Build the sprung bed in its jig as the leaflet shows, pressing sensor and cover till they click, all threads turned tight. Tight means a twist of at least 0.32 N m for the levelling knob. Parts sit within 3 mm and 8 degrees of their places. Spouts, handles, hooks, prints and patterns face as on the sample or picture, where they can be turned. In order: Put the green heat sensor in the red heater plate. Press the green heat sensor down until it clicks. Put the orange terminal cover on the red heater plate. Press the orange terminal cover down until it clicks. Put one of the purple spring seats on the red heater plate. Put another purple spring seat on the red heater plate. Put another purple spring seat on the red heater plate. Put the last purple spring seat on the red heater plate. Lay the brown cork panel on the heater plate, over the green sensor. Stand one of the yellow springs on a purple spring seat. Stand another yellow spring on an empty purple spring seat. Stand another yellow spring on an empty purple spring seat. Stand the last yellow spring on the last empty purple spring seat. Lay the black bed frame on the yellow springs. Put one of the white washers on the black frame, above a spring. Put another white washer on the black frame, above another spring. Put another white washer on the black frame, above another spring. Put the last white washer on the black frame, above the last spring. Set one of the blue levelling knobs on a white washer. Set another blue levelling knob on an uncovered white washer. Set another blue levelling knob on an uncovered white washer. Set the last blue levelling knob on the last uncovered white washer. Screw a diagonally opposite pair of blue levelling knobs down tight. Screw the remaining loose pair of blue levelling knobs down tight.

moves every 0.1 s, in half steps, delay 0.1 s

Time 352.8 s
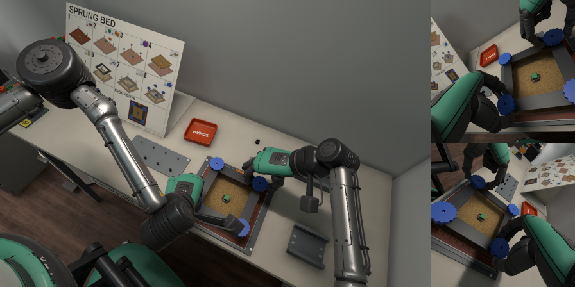C556 R536638315499600500410499544037t515520625i524573626m506572625r490540566l478539559e541594227 L495638301500600500490500401038t515481624i524429626m507428626r491460565l479461560e435573335

Rt500509498i499496499m500498498r500500498l501500499 Lt501490499i499505499m500504498r499500498l500500498
R500500500500510500500t500512498i499495499m500497498r500500497l501501497 L500500497500510500500t501485497i499508498m499506497r500500497l501500497
R500498500500524500500m500496499r500500497 L499498499500524500500t501488498i499507498r500500497
R499498499500546500500i499494499m500495499r500500497l501500497e510490455 L499498499499546499500t501490498m500506498r500500497l501499497
R499498499499568499500t501510498r500500497l501500498 L500498500499568499500t500490498r500500497
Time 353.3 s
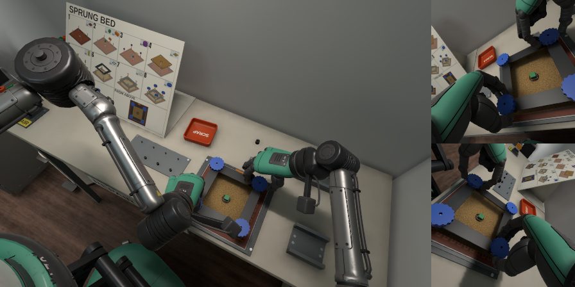C556 R536638315499600500414499552036t515521624i524572625m506572625r490540563l479540557e541594224 L495638301500600500482500402035t515479624i524429625m506429625r490460563l479461557e434572336

R499498499499582499500r500500497l500500498 L499498499500582500500r500500497l500500498e440484539
R500498500501586499500t502512498i499493499m500494499r500500497l500500498 L497498500500586500500t500489498r500500497l500500498
R500498500503586500500t502513498l500500498 L499498499500586500500t500487498i499508499l500500498e426494541
R499498499500584500500t502514497m500494498r500501497l500501498 L497498500500584500500r500499498l500499498
R497498500500584500500t501514497i499492498l500501498 L499498501499584499500m500507498l500499498e430504530
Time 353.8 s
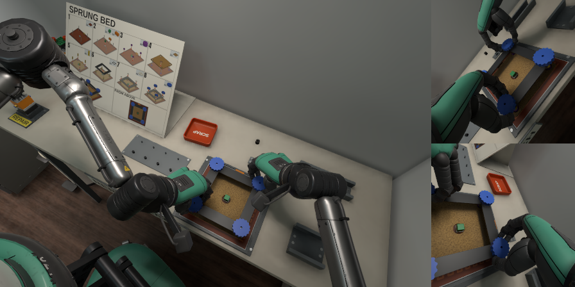C556 R536638315500600500469500595035t515522624i524572625m506571625r490540559l479540553e543590209 L495638301500600500422500438035t516479624i524429625m506429625r491460558l479460554e418570346

R499500501500586500500e500484494 L499498501499586499500t499488497i499509498
R500500500500586500500 L497498500499586499500r499499499l500499499
R500498500500586500500i499493499r500501499l500501499 L499498501499584501500
R500498500500584500500 L499500501499582501500
R500498500500582500500 L500498500497580500500r500498499
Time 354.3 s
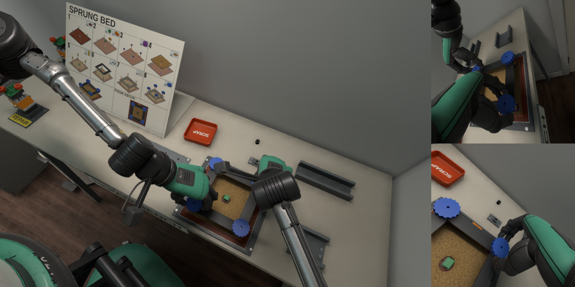C556 R536638315500600500544500590035t515522624i524572625m506571625r490541557l478541551e543588208 L495637301500600500401500510035t515479624i524429626m506428625r490459557l478459551e403570352

R500498500500580500500r499502499e495496562 L499498501497578500500
R499500501500580500500 L499498501497578500500
R500498500499572499500t501507499i500496499m500497499r500501500 L499498501499572499500t500494499i500504499m500504499r499500500
R500500500499556499500t501500500i500501500m500499500r501499500 L499498501497558500500t500501500i500501500m500501500r500501500
R500500500500530500500t500499500m500501500 L500498500499530501500i500499500m500499500
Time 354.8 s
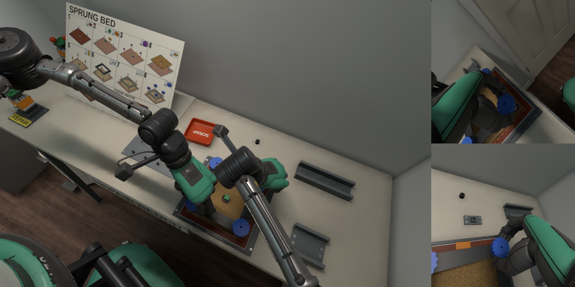C556 R536638315500600501592500539035t515521624i524572625m506571625r490543556l478542551e542588223 L495637301501600500431501572035t515479624i524429626m506428625r490457556l478458551e404580353

R497498500500498500500t500499500i500502500m500502500r500499500 L499498499500498500500t500502500i500499500m500499500
R497498500499466501500t500499500i500503500m500503500e507492472 L499498499501466501500t499502500i500498500m500498500e486474502
R499500499499436501500t501498500i500503500m500503500 L497500500501438501500t500503500i500497500m500497500
R499500499500422500500t500495500i500505500m500506500r500499502l501498502 L500500500500422500500t500505500i499493500m500494500r500500503l501502502
R499498499501420499500r500499506l501498505 L499498499500420500500r500501504l501502503
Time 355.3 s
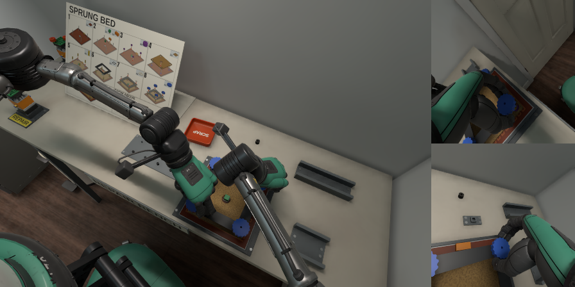C556 R536638315499600500587501549041t515519624i524575625m506575625r490542556l478542551e543588221 L495638301500600501424500565042t515482624i524426626m506425626r490458556l478458551e403578353

R500498500501420501500t500497500m500503500r500499505l500499504e504496442 L500498497499420501500m500497500r500503505l500502506e502476496
R501500499501418501500l500499503 L501500499500418500500i500499500r500501506
R501500499501414501500r500500502l500500502 L500500500500414500500
R500500500501414501500 L501498501501414499500r500499503l501500502
R500498500503414500500r500500502l500500502 L501498499501414499500r500500502l501500502
